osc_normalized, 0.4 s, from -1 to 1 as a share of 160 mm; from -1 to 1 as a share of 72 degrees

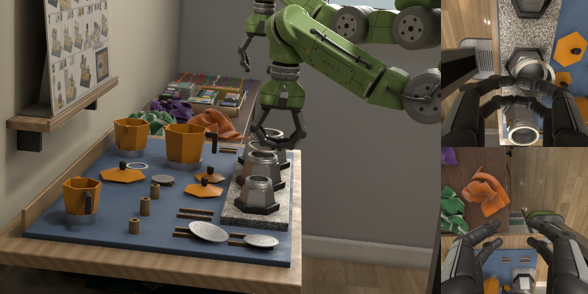R 418 -431 1021, 0 1 -100, -100 -1 0, 45, tips 19 -30 147, 18 31 146, -18 30 147, -18 -30 146. L 344 111 937, 0 -1 -100, 100 0 0, 0, tips 18 8 131, 18 -7 131, -18 -6 131, -18 6 131. Base. Camera 340 1568 1329, 8 -96 -26, -99 -10 8

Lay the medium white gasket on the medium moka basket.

[0.000, 0.000, 0.000, 0.000, 0.000, 0.000, 0.29, 0.000, 0.000, 0.000, 0.000, 0.000, 0.000, 0.000, 0.000, 0.000, 0.000, 0.000, 0.000, -0.001, 0.002, -0.014, 0.000, 0.000, 0.000, 1.00, 0.000, 0.000, 0.000, 0.000, 0.000, 0.000, 0.000, 0.000, 0.000, 0.000, 0.000, 0.000, 0.000, 0.000, 0.000]
